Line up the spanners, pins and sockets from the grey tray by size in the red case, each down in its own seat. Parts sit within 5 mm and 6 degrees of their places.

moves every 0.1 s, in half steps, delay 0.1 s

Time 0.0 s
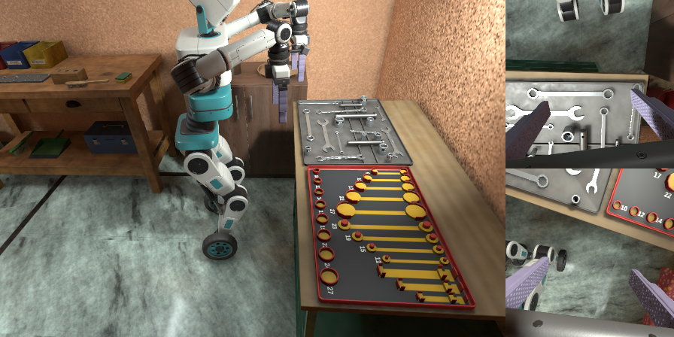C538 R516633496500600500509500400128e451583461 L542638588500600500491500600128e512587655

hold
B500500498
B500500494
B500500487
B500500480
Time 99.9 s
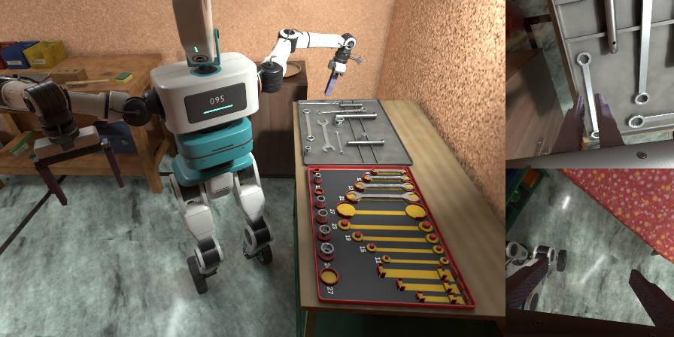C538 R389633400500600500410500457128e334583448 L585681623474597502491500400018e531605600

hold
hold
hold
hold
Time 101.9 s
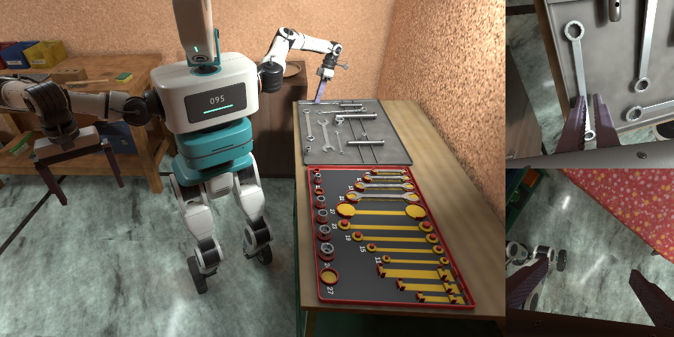C538 R389633400500600500410500457128e334583448 L573691622473594482496480402013e528604601

L501502497
L499502494
L500502489
L499502487
L499502492e499488498
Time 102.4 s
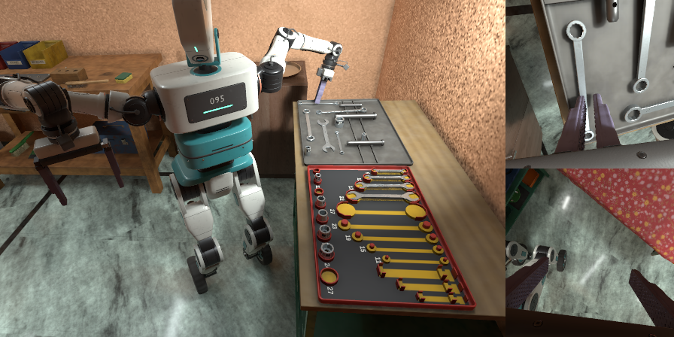C538 R389633400500600500410500457128e334583448 L573691621472594482496480402013e528603601

L499502494e503486497
L500498496e505486496
L500490496e505484496
L506482504506502499511e509468491
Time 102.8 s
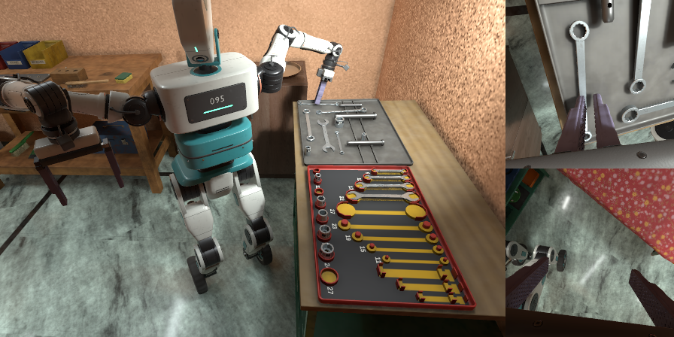C538 R389633400500600500410500457128e334583448 L573691619473595482496480402013e528601600

L517480508519506498500e515450485
L524484509527508497500e521440478
L524490509524506496500e526446475
L517494508516504497500e522462479
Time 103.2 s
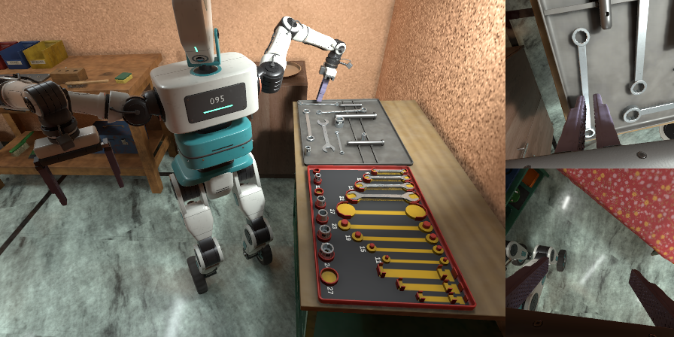C538 R389633400500600500410500457128e334583448 L576687621473596495493492401014e531591597

hold
hold
L500500500500500500500
hold
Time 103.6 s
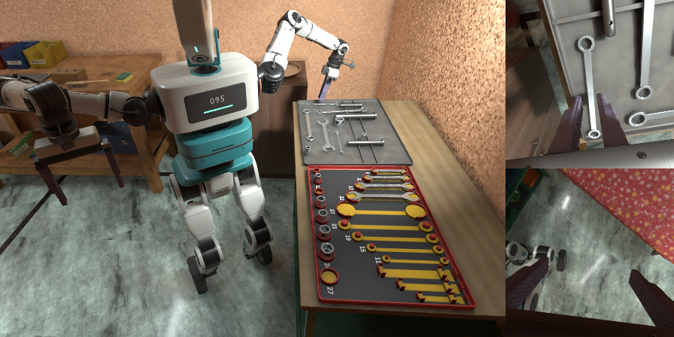C538 R389633400500600500410500457128e334583448 L578686622474597502491500400024e534586594

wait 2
L499500498500502500500
L499500498500504500500
L499502498500508500500
L498504496500508500500
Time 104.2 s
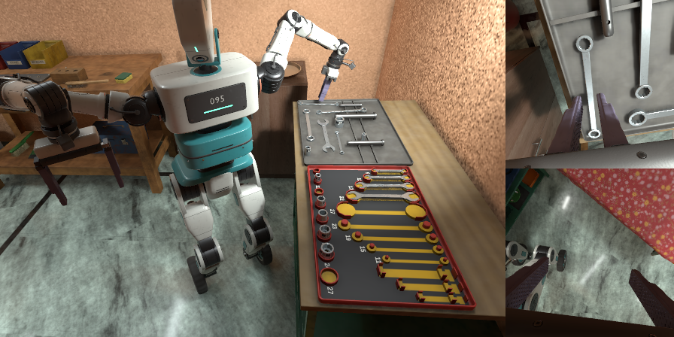C538 R389633400500600500410500457128e334583448 L578686621474597503489500401024e534586594

L499508498500506500500
L500514500
L500518500500502500500
L500520500
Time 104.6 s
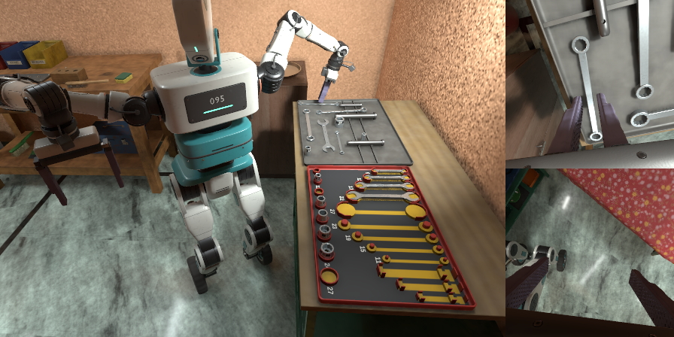C538 R389633400500600500410500457128e334583448 L578688621474597504485500401024e534586594

L499518498
L500516500
L500510500
L500506500500500500476
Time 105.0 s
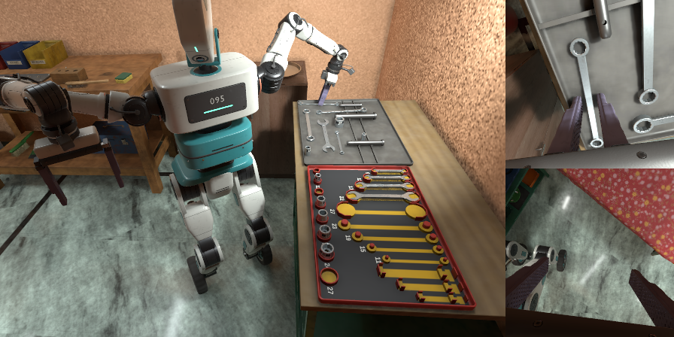C538 R389633400500600500410500457128e334583448 L578692621474597504484500401024e535588595

hold
hold
hold
hold
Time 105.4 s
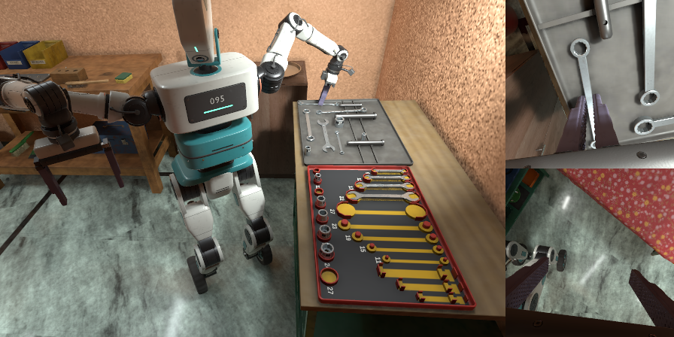C538 R389633400500600500410500457128e334583448 L578693621474597504484500401011e535588595

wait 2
Le490510507
Le482520513
Le480522513
L498492501
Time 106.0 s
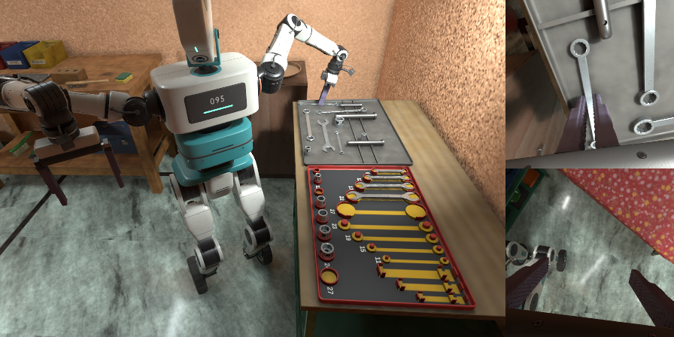C538 R389633400500600500410500457128e334583448 L578693621474597504484500401011e533591596

L500480500
L500460500e505464487
L500444500e511442475
L504436485500506500500e510434469
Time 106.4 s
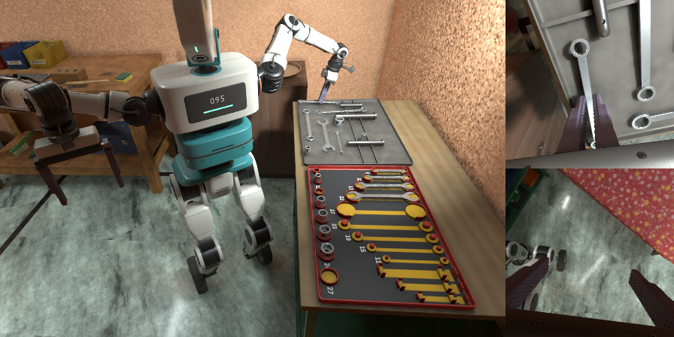C538 R389633400500600500410500457128e334583448 L577688621474597504484500401011e532588596

L508438464500514500500e500442471
L513452431500526500500
L518468402498536501500
L520482388499542503500
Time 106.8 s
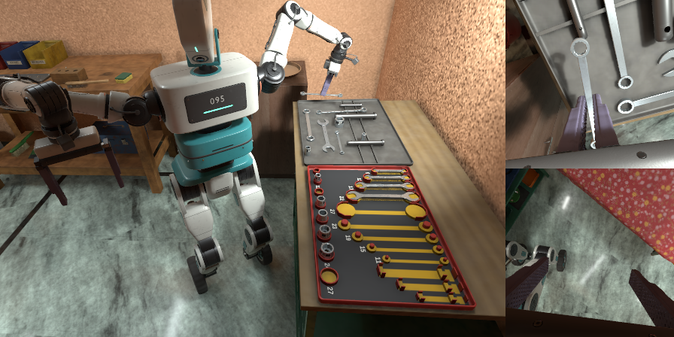C538 R389633400500600500410500457128e334583448 L579676613476597507473500404011e532575590

L520494384498544501500
L521500379498546501500e518484481
L519500380498546501500e522500490
L520500382498544501500e530504489
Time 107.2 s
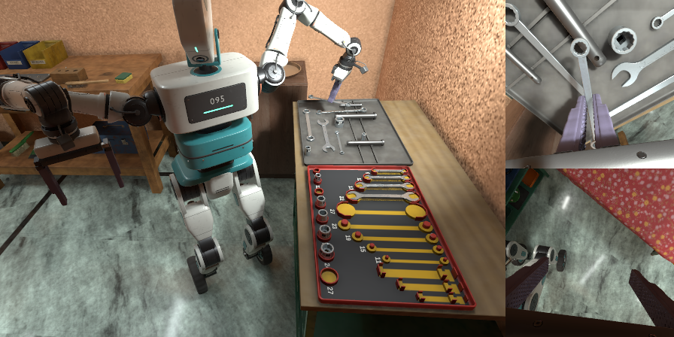C538 R389633400500600500410500457128e334583448 L584673588479596515443500418011e535569584

L520500382498544501500e538504483
L517500381500546500500e547506477
L516500379499546498500
L514500380498546501500
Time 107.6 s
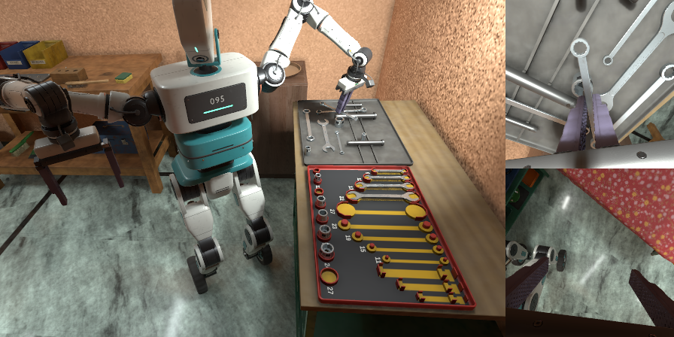C538 R389633400500600500410500457128e334583448 L589673561485596522418500443011e544569580

L514500380498546501500
L514500380498546501500
L512500379498546501500
L511500377498546501500
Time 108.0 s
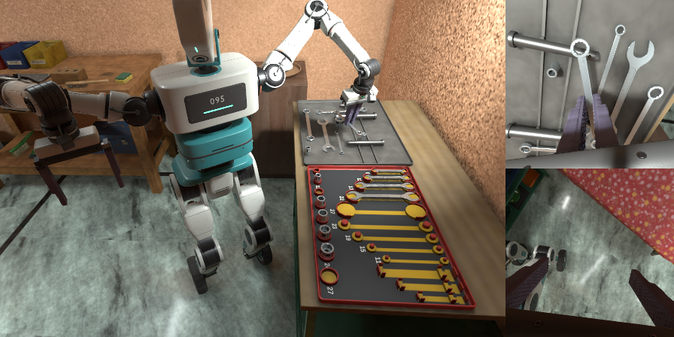C538 R389633400500600500410500457128e334583448 L592673535493596526403500475011e558574572

L512500379497546499500e576576453
L510500395497540499500e566582455
L508500415497532499500
L506500425498528501500
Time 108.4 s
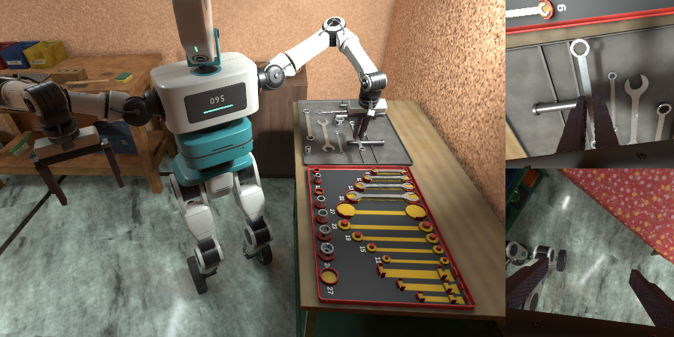C538 R389633400500600500410500457128e334583448 L595673510502596526400500508011e574589562

L506498434500524500500
L503500453500518500500
L502502466500512500500e511594466
L501498469499512498500e509532465
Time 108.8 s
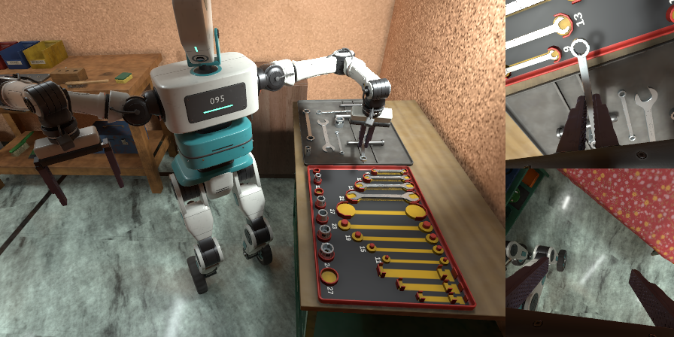C538 R389633400500600500410500457128e334583448 L596674496506597525403499526011e582617553

L501496467499512498500e509510470
L501500467500512500500e507508473
L501500469500512500500e507506471
L501500469500512500500e506500475
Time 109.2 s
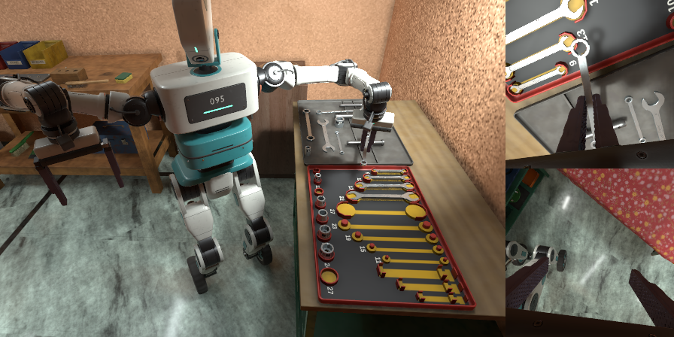C538 R389633400500600500410500457128e334583448 L596673489509597525406500534011e584622546

L502500451498518501500e508504459
L504498420498530501500e510512428
L504498395499540498500e508510405
L502500381499546498500e504498400
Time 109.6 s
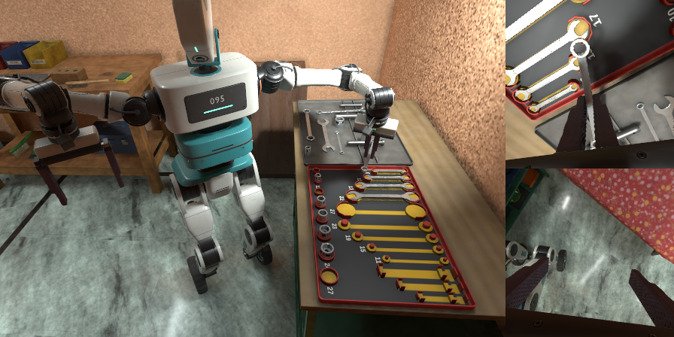C538 R389633400500600500410500457128e334583448 L597674480511597523411499545011e586624536

L501500375497548499500e499478400
L503500374497548499500e494464402
L503498374497548499500e485476402
L500498373497548499500e476490401
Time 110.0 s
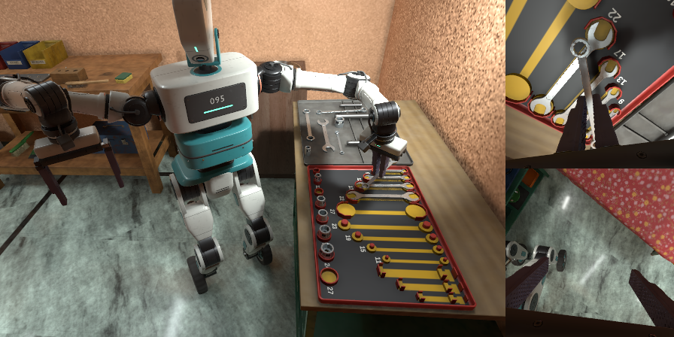C538 R389633400500600500410500457128e334583448 L598674451519597518435499576011e586620513

L498500372497548499500
L498502372497548499500
L498502372498550501500
L496504373498550501500
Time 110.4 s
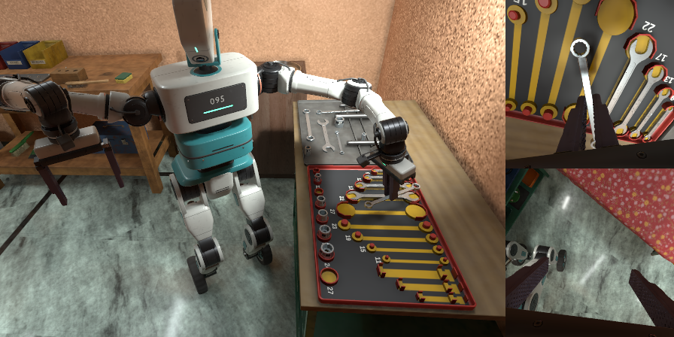C538 R389633400500600500410500457128e334583448 L598673423524597510466499594011e579618491

L495512380497546499500
L495522399497538499500
L496532417497530499500
L499538444497520499500
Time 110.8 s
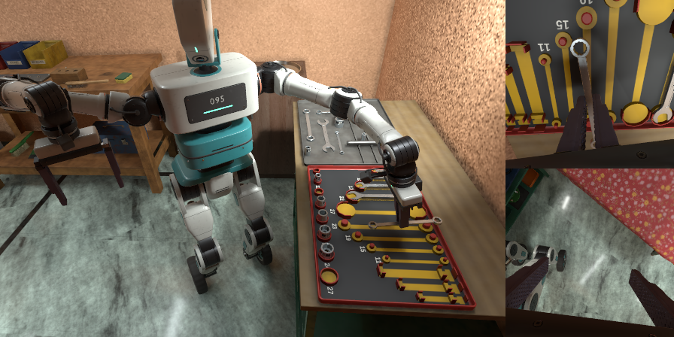C538 R389633400500600500410500457128e334583448 L598675401525597502496499600011e565616471

L499542472497510499500
L501532493498504501500
L500516500
hold
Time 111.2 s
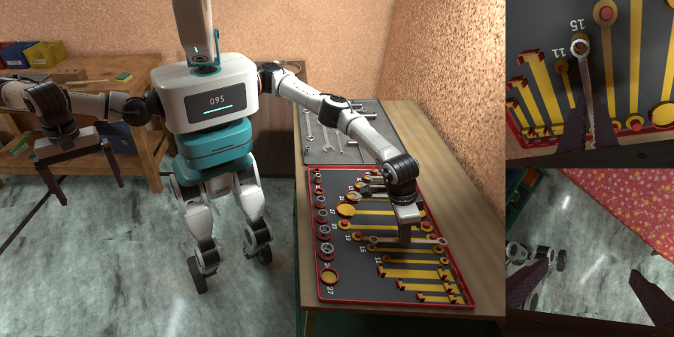C538 R389633400500600500410500457128e334583448 L598683391526597498509500600011e556618464

hold
L500506500
L499512498
L499518498
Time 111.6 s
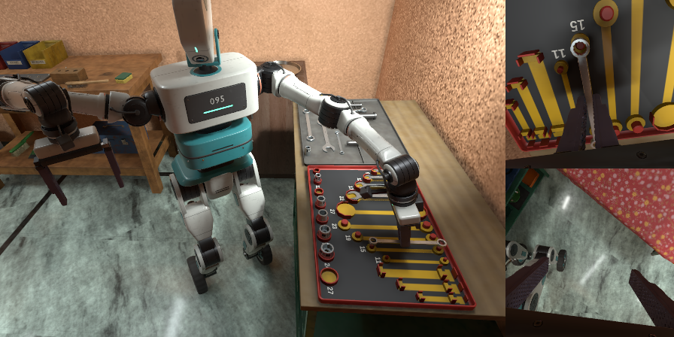C538 R389633400500600500410500457128e334583448 L597684391526597497509500600011e556618464

L500520500
L500520500
L500516500
L500508500
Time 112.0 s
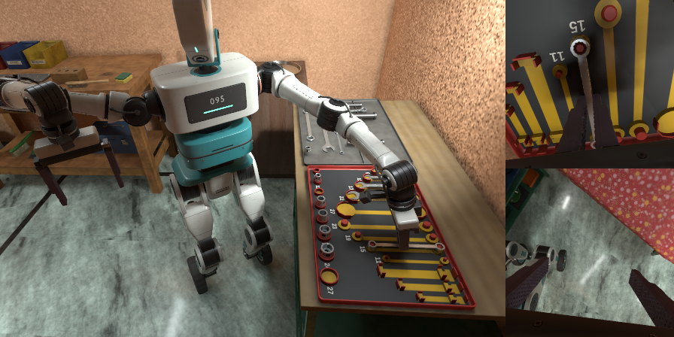C538 R389633400500600500410500457128e334583448 L597688390525597498509500600011e555620463

L500504500500500500510
L500502500500500500507
hold
hold
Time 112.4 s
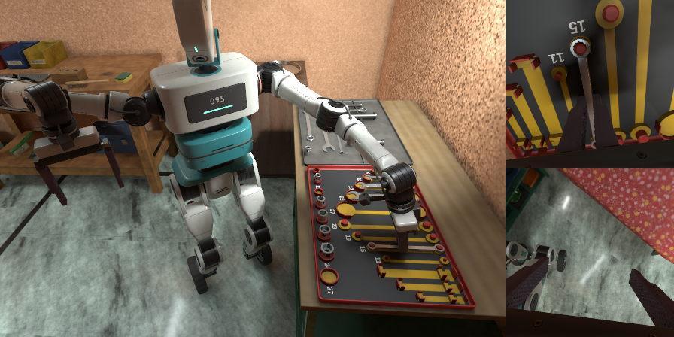C538 R389633400500600500410500457128e334583448 L597689390526597497509500600011e554620463

hold
hold
L500498500
L500486500
L500470500
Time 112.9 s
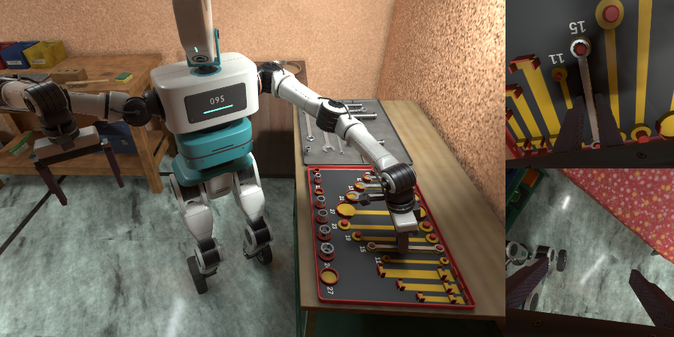C538 R389633400500600500410500457128e334583448 L597689390526597498509500600018e554620463

L500446500
L500432500
L500442500
L500462500
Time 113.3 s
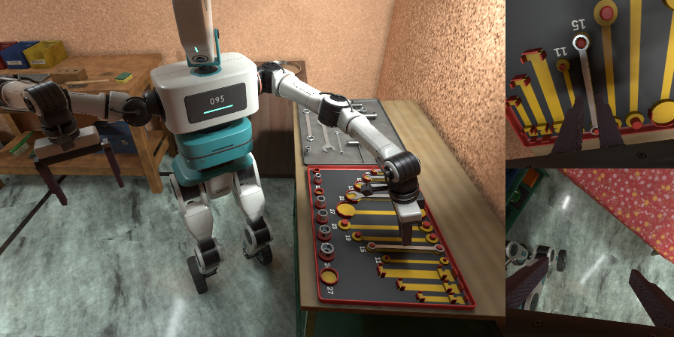C538 R389633400500600500410500457128e334583448 L597679390526597497509501600018e556615463

L500482500
hold
hold
L500500500 B500500499
B500500490
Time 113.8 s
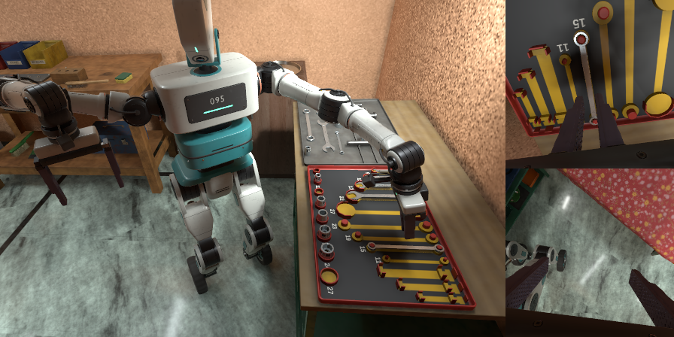C538 R389633400500600500410500457128e334583448 L597673390525597497509500600018e555613463

B500500475
R498500501 L497500497 B500500458
B500500445
R496502502 L497498497 B500500437
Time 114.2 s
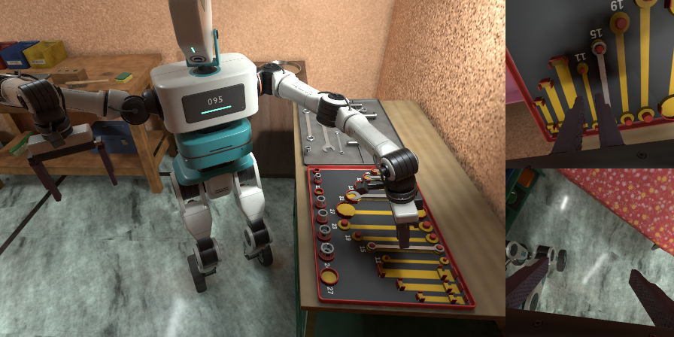C538 R381633405500600500407500464128e330583457 L589674380525597496516500599018e551613455

B500500436
B500500440
B500500450
R502498499 B500500464
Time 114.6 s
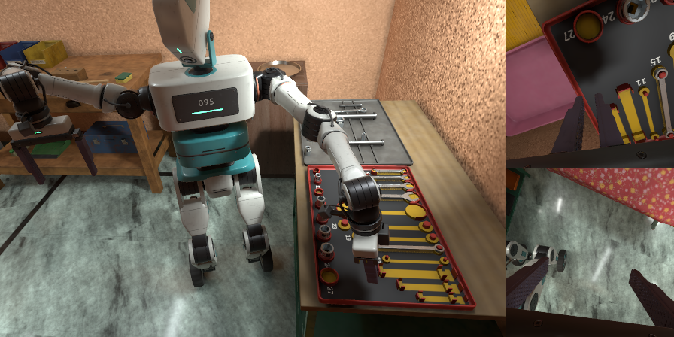C538 R362633420500600500402500482128e321584480 L561673356524597491534500594018e538612437

L503502501 B500500481
R502500499 L503502501500500500500 B504500495
R504500498 L505502502 B514500501
B528500501
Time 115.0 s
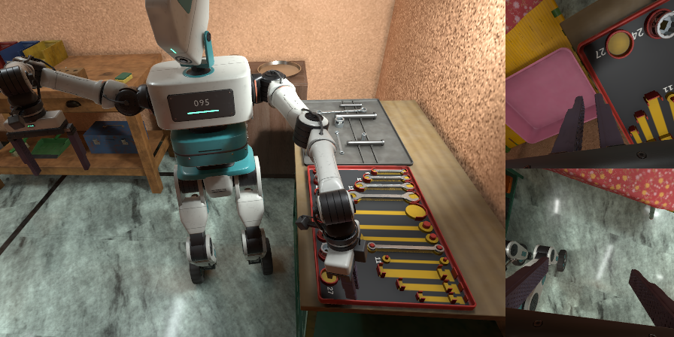C538 R355633426500600500401500489128e320584489 L549673349524597489541500591018e533613430

B541500500
B551500500
B558500500
R499500498 B560500499
